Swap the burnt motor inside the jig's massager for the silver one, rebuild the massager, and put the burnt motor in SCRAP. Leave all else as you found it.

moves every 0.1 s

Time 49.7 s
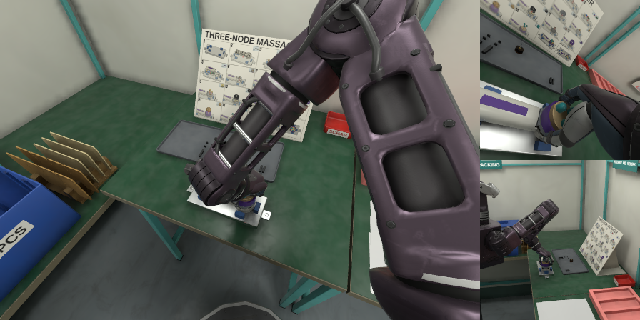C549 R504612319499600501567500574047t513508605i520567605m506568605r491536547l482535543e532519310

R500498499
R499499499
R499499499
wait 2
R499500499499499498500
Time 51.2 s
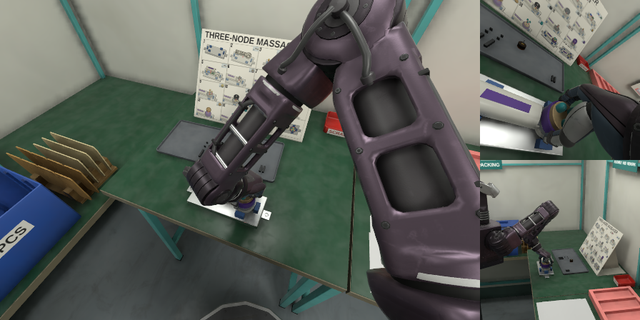C549 R503614319502600497566500575047t513508605i520567605m506568605r491536547l482535543e530521311

R499504500
R500505500
R500506499e496503501
R500508500e495504501
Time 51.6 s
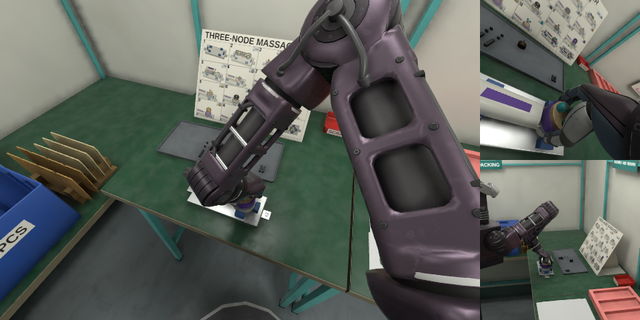C549 R503615319502600498566500575047t513508605i520567605m506568605r491536547l482535543e530522311

R499509500
R499511500
R500512500
R500513499
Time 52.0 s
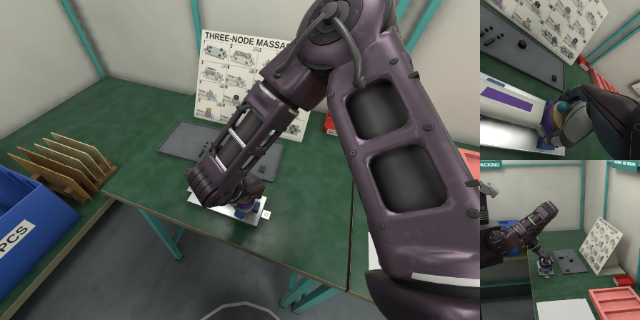C549 R503616320502600498566500575047t512508605i520567605m506567605r491536547l482535543e529522312

R499512499
R499511499
hold
hold
R499507499
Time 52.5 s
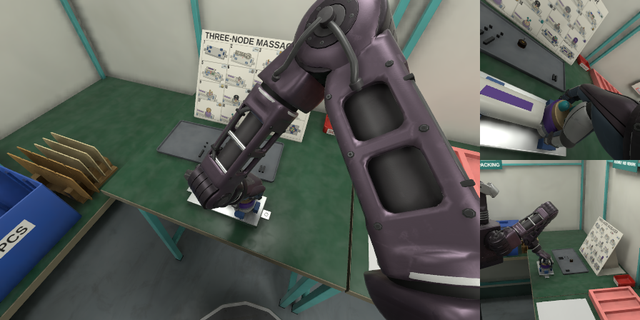C549 R503617320503600499566499575047t512508604i520567605m506567604r491536547l482535543e529523312

R499503499
R499501499
R499499499
R499496499
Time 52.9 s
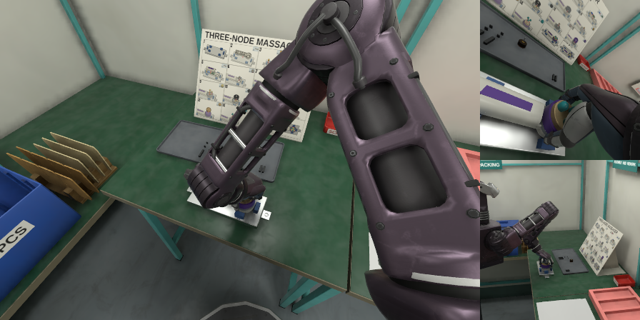C549 R503616319503600498566500575047t512508605i520567605m506567605r491536547l482535543e529522311

R499495499
R499496499
R499498499
hold
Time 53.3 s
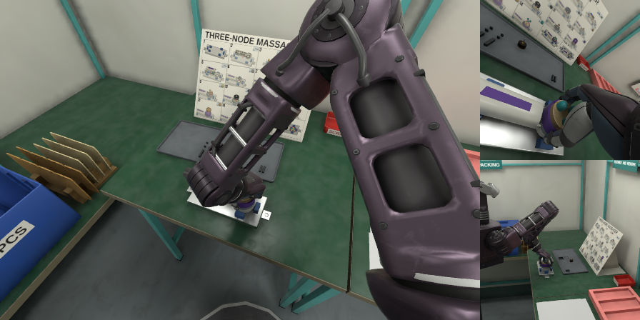C549 R503615319503600497566500575047t512508605i520567605m506567605r491536547l482535543e530521311

hold
hold
R499502500
R499504500t502534492i498483497m499484496
R499503499t501512499i499494499m500494499
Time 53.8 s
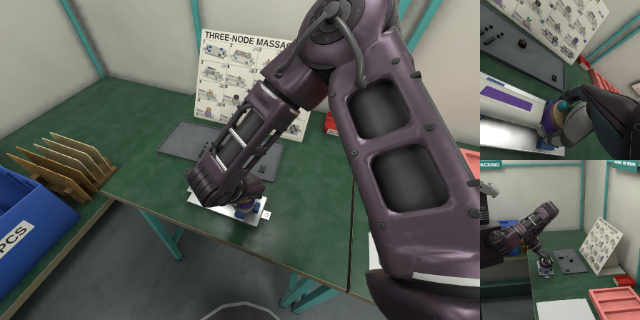C549 R503616319502600497566500575047t512508605i520567605m505567605r491536547l482535543e529522311

Rt501499500i500501500m500501500
R499500499t501497500i500503500m500503500
Rt500495500i500504500m500504500
Rt501487499i500515500m500515500r500498502l500499503
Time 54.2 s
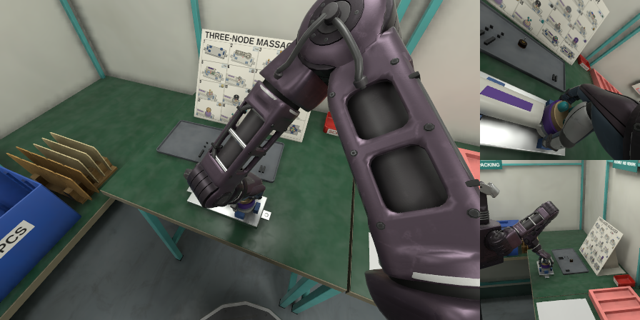C549 R503616319502600497566500575056t512503604i520571605m506571605r491536547l482535543e529522311

Rt500491499i500512500m500513500r500498505
Rt500496500i499506500m500507500r500500504l501499505
R500498499t500502501r500500503l500499503
R500492499t500503501m500498500
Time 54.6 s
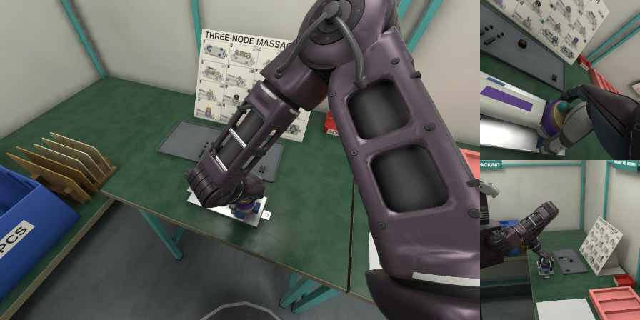C549 R503616319502600497566500575071t512497605i520581605m506581605r491535552l482533547e529522311

R499485499r500500502l500500501
R499476499r500500502l501500501
R499471499l501500501e508476488
R500474499r500500502l500500501e503474486
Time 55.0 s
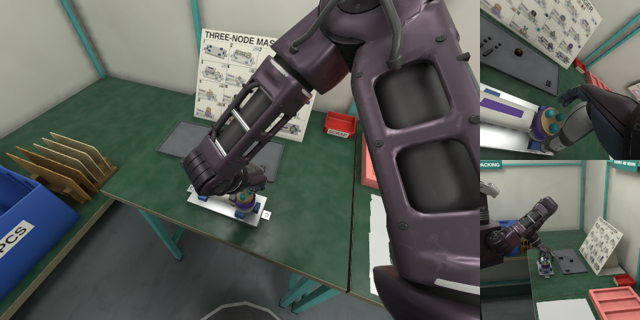C549 R503606319502600498566500575070t512498605i520580605m506580605r491534554l482533548e532515308

R499480499l500500501e498476485
R499489499l500500501e497485490
Rr500499501
hold
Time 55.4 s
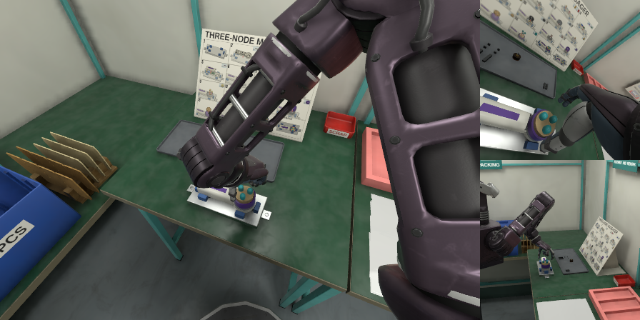C549 R503602319502600498566500575070t512498605i520580605m506580605r492534555l482533550e532508304

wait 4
R499500500
hold
hold
hold
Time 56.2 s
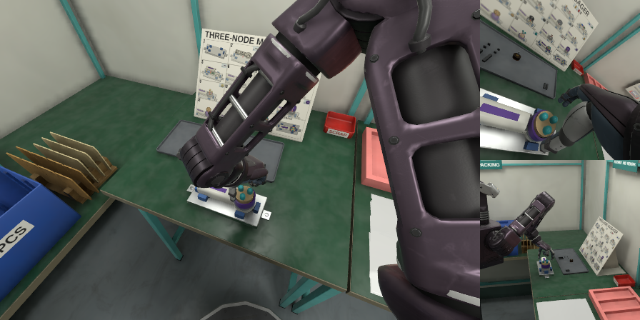C549 R503602319502600497566500575070t512498605i520580605m506580605r492534556l482533550e532509304

R497500510500497500500t500510500i500489500m500488500
R495500523501495500500
R492500537501492501500t500510500i500490500m500489500
R489499546501489501500t500507500m500495500
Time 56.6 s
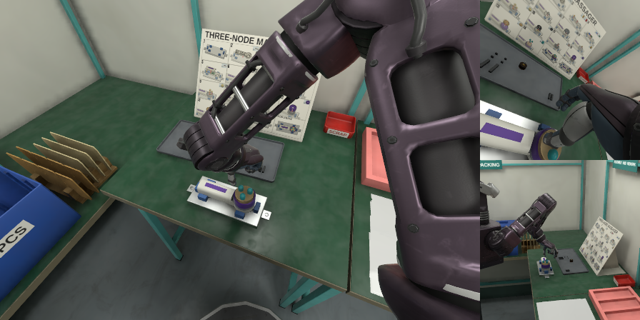C549 R501602331502600498559500581048t513508605i520569606m506568605r492534556l482533550e533510306

R488499551501488501500t500502500i500496500e513519512
R488500552501488501500t500502500e513523514
R489500554501488501500t500503499m500497499e512527514
R488499554501488501500t501518497i500491499m500490498r500500498l501500499e510531514
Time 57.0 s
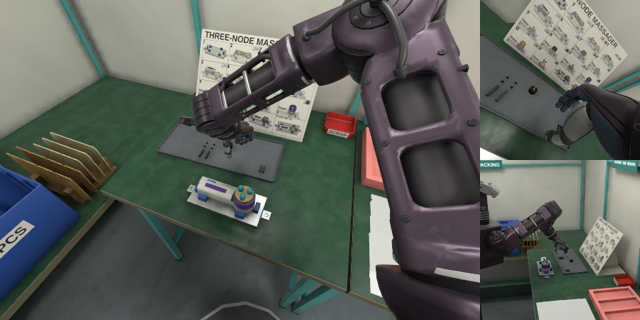C549 R496602353501600499544501590041t513513605i520566606m506565605r492534556l482533550e538520311

R488500553501488501500t500506499i500497499m500497499r500500499l501500500e507533513
R488503552502488501500t500497500i500502500m500503501r500501500l500500501e503536512
R490516543502489501500r500500501e498542512
R492528532501492501500e494544510
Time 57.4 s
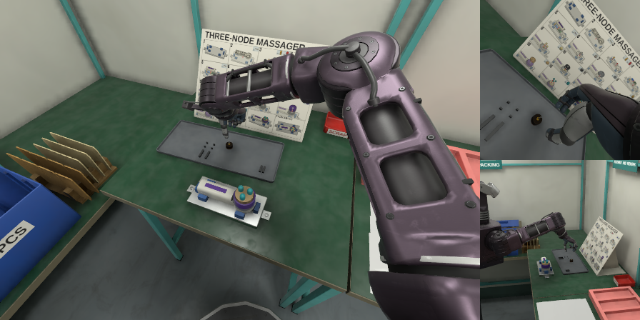C549 R492607373501600499530501596039t513514604i520566605m506566605r492534555l482533550e539535316

R495530518e496538506
R497524506e500528503
R499513499
R499504498
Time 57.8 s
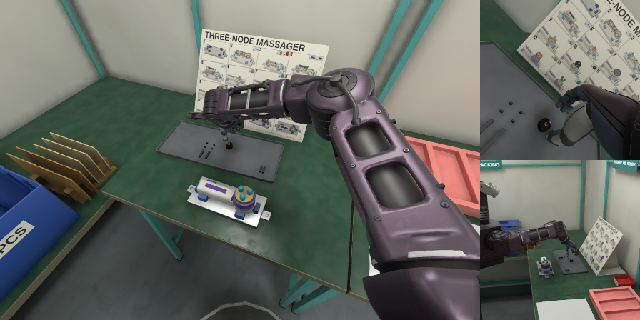C549 R491615376500600500528500596041t513513604i520566605m506566605r492534556l482533550e538547318

hold
hold
hold
R498509498
R497518497
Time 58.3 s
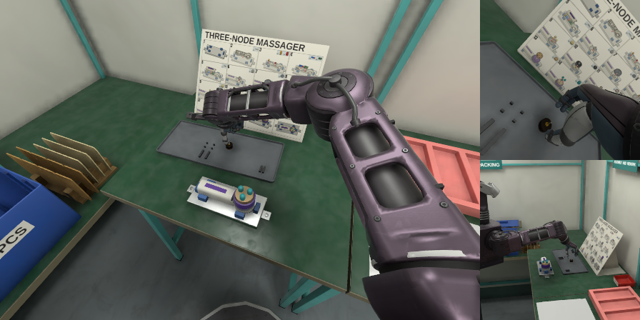C549 R491616376500600500528500596041t513513604i520566605m506566605r492534556l482533550e538548318

R498521498
R499517499
R500510498
hold
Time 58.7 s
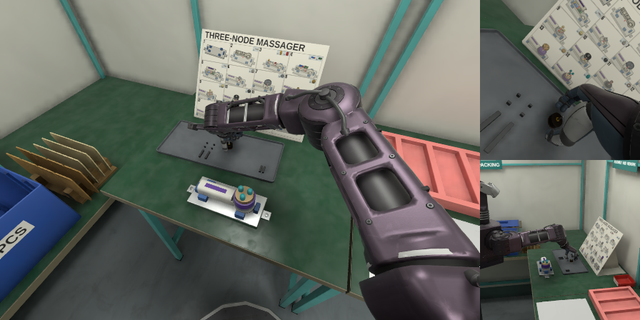C549 R491624375500600500528500596041t513513604i520566605m506566605r492534556l482533550e537553318

R499500499
Rt500506500i500494500m500494500
R499500499t500512500i500488500m500488500
Rt500512500i500488500m500487500
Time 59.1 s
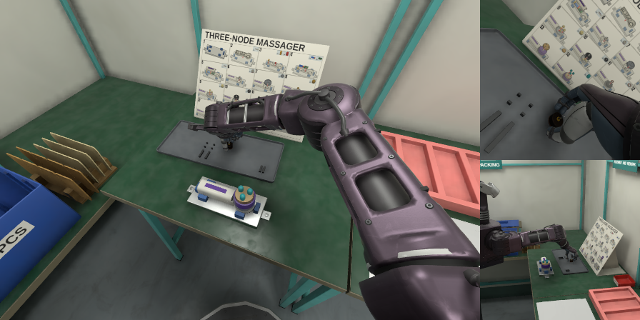C549 R490624375500600500528500596026t513520604i520558606m506558606r492534556l482533550e537553318

Rt500502500i500499500m500499500
Rt500506499i500497499m500497499r500500499l501500499
Rt501510497i500496498m499495497r500500497l501500498
Rt501512497i499493498m499493497
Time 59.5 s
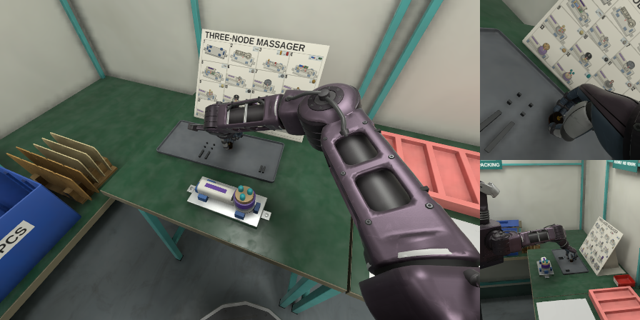C549 R490624375500600500528500596018t513525604i520554605m505556605r492534554l482533549e537553318

Rl501500498
Rt500507499i500497500r500500498l500500498
Rt500505499i500498500m500496499r500500498
Rr500500498l500500498
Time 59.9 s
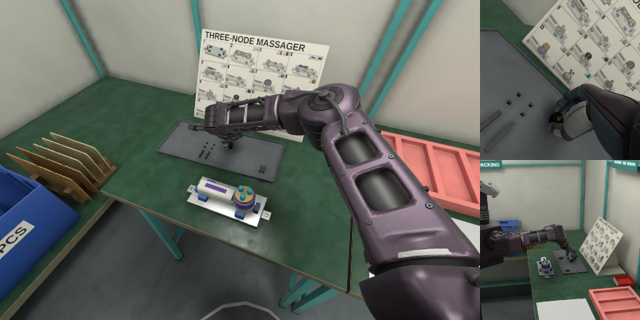C549 R490624375500600500528500596018t513524604i520554605m505556605r492533552l482533547e537553318

R500497499r500500498
R500489499t500507499m500495499r500500498l500501498
R501479499
R511469498501500500500
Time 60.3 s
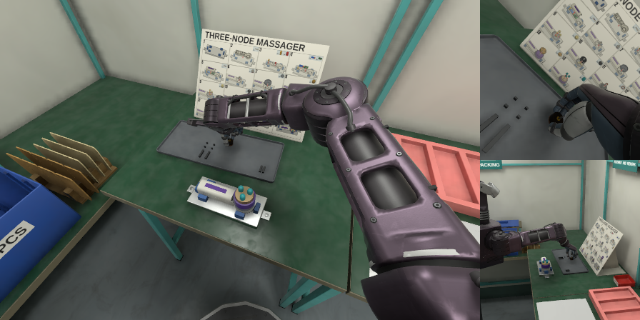C549 R491618375500600500528500596018t513524605i520554605m505556605r492533550l482534545e538550318

R523466497502500499500t499508498i500497500r500501499l500501498e527473497
R537477495503500499500e537477495
R547491494503500499500t500509497i499496499m500494498r500501499e544487493
R552498493503500499500t500508498i499497499r500501499e546493491
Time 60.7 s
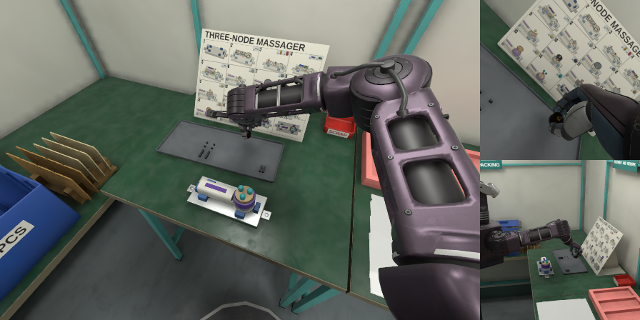C549 R508610374501600505528495596017t512524604i520553605m505556606r492534549l482535543e552542316

R553499493504500498500t500507498e545494488
R551500493504500498500i500498499e542496486
R551500494503500498500r500501499e543500483
R551499494503500499500e545508480
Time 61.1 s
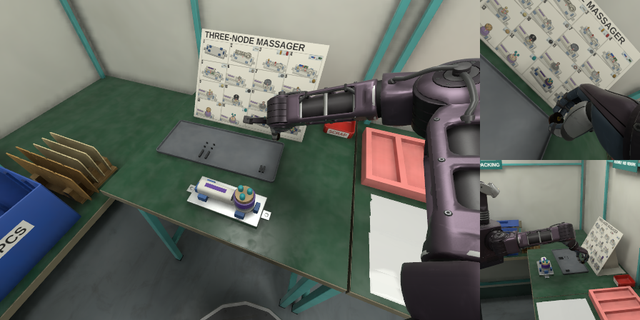C549 R530610372503599510527490596018t512524604i520553605m505555606r492535548l482535543e571540310

R551499494504500499500
R552499493504500499500
R552500493504500498500
R552499494504500498500e538514469
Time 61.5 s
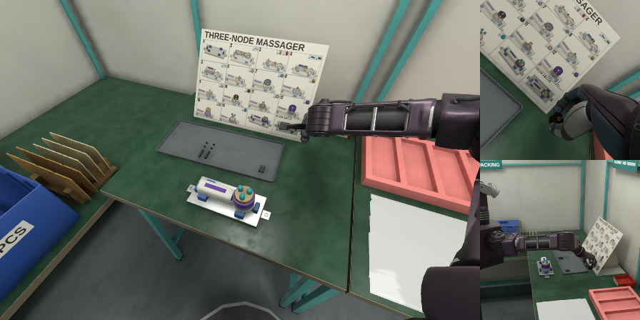C549 R552610369505599516527484595018t512524604i520553605m505555606r492536547l482535543e589544299

R552499496504500498500e533511469
R551500503504500499500
R549499511505500498500
R543499522506501498500t500509497i499497499m501494498
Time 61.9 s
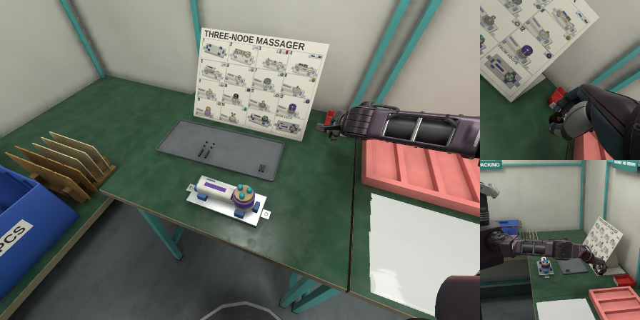C549 R574609372507597522526477594018t512524604i520553605m505555606r492536547l482535543e600547289

R536500532506501498500t501510497
R528500541506500498500t501511497i499496499m500493498e486502517
R522499546507500497500
R518499547507500497500
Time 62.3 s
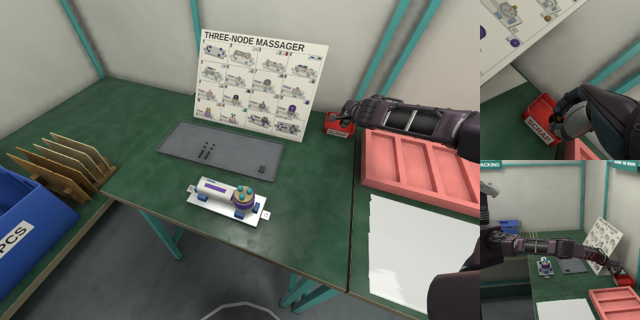C549 R586610390510595530526468591017t512524604i519553605m505555606r492536547l482535543e595550294

R515501542506500498500m500493497
R510504530504500499500
R505507517503500499500
R501505507
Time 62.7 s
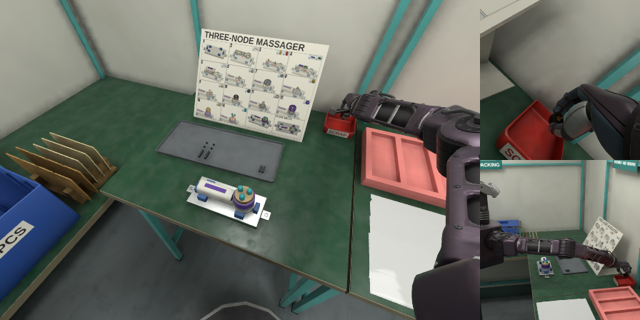C549 R591613401511593535525463590017t512524604i519553605m505555606r492536547l482535543e586555302

Rt500507498i500498499m500495498
hold
R498500499i500498500
hold
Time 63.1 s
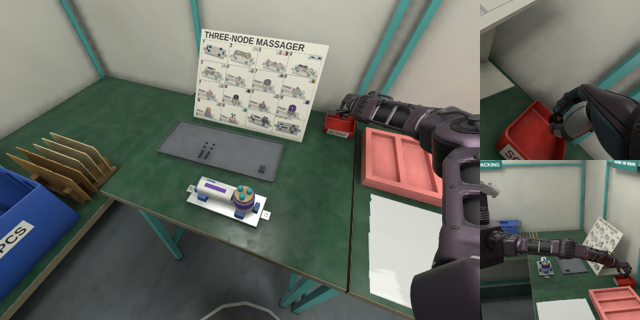C549 R591613402512593535525463589018t512524604i520553605m506555605r492536547l482535543e585556303

hold
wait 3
R499498499
hold
hold
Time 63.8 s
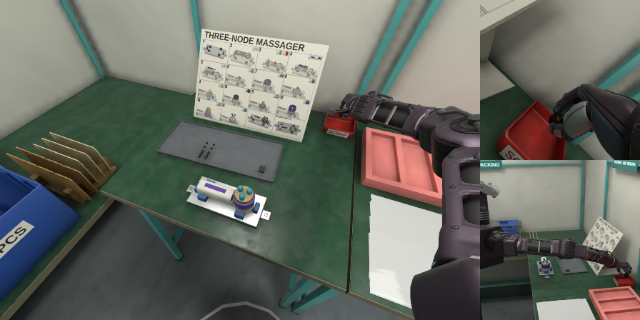C549 R591613402512593535525463589018t512524604i520553605m506555605r492536547l482535543e585556303

R499498498
hold
R500500499
R499507499
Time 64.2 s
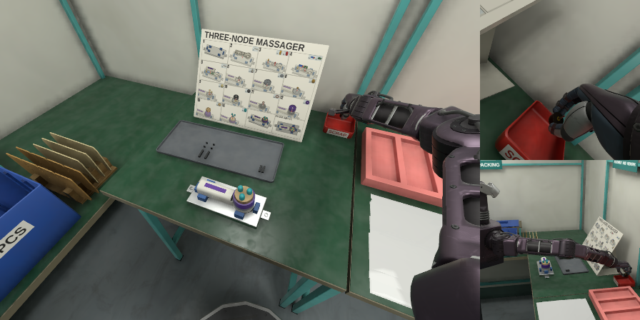C549 R591613402511593535525463589018t512524604i520553605m506555605r492536547l482535543e585556303

R499514498
R500518498
R500517499t501508498
R498512499
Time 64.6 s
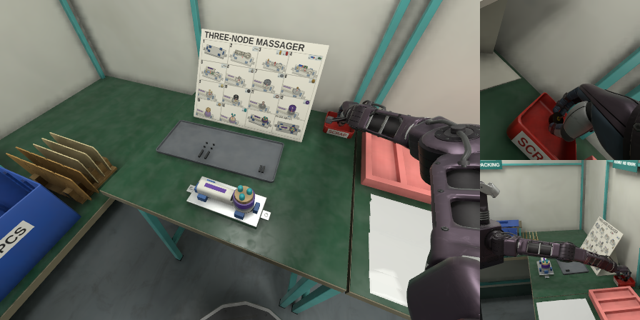C549 R591621402511593535525463589018t512524604i520553605m506555605r492536547l482535543e583561303

R498507499t501506499m500496499
R500503499t500502500i500499500m500499500
R500500499t500499500i500501500m500501500
Rt500497500i500503500m500503500
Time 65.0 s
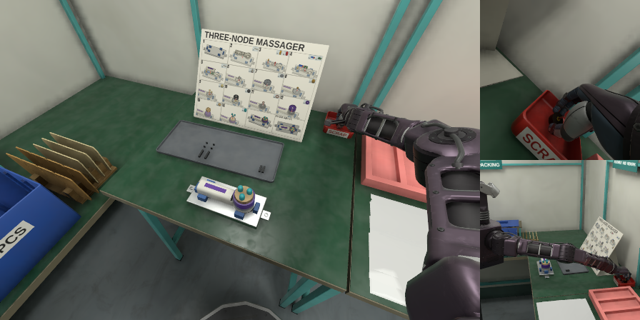C549 R591622402511593535525463589020t512523604i520553605m506557606r492536547l482535543e583562304

Rt500495500i500506500m500505500
Rt500494500i500508500m500506500r500500501l500500502
Rt500496500m500504499r500498505l500499503
Rm500501499r500499504l501498505
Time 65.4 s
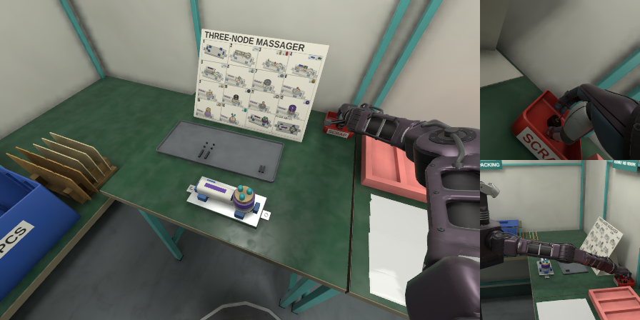C549 R591622402511593535525463589032t512517604i520561605m506562605r492534550l482534545e583562304

Ri500501500l500499503
Rr500500502l500500503
Rl500500501
Rr500500502l500500501
Rl500500501
R499498499r500500502
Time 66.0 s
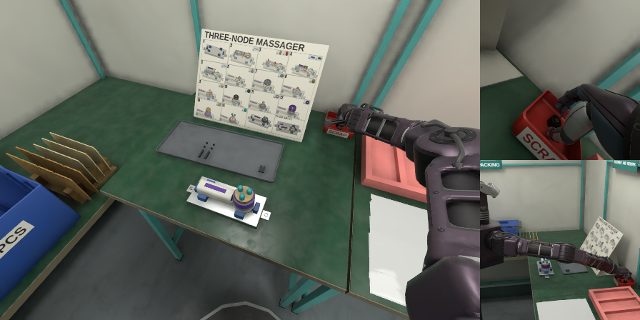C549 R591622402511593535525463589032t512517604i520562605m506562605r492534554l482533549e583562304

R499490499r500499502l501499501
R499480498e506484497
R499467498
R499458498t500494500i500506500m500506500
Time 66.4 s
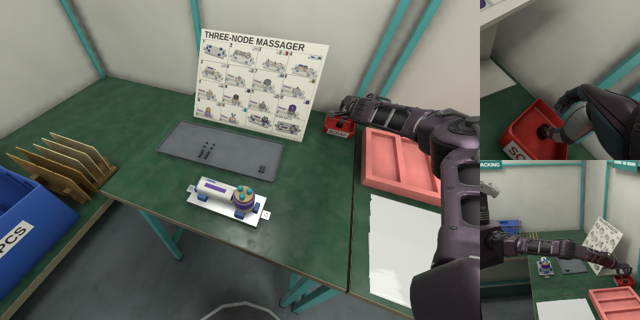C549 R591612401512593536525463589033t512517604i520562605m506562605r492533555l482532550e585556303

R497453494t500489500i500511500m500511500
R494452488
R490456481
R488463476
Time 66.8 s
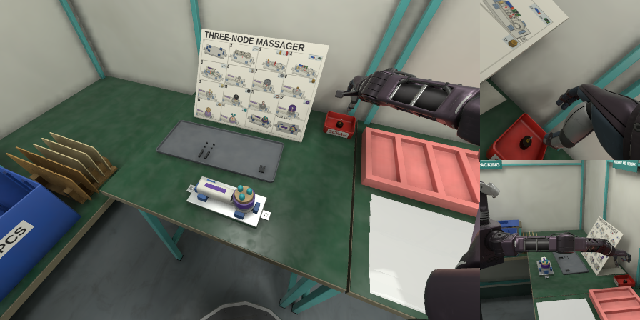C549 R588594396512593536525463589053t512506604i520572605m506572605r492533555l482532550e592545297

R489473478
R491482483
R494491491
hold
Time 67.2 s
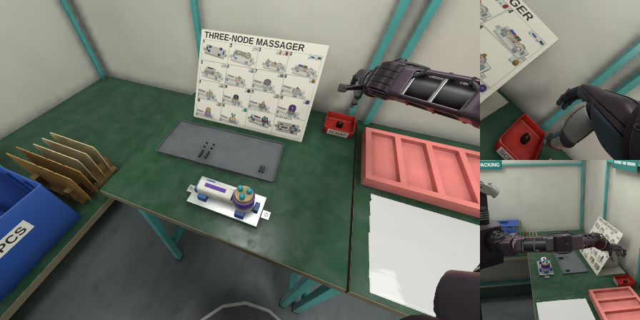C549 R585587390512593536525463589054t512506604i520573605m506573605r492533555l482532550e597542291

R499499499
hold
hold
hold
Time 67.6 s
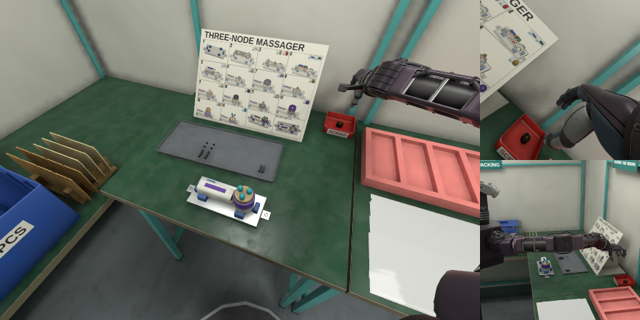C549 R585587390512593535525463589054t512506604i520573605m506573605r492533555l482532550e597542291

hold
hold
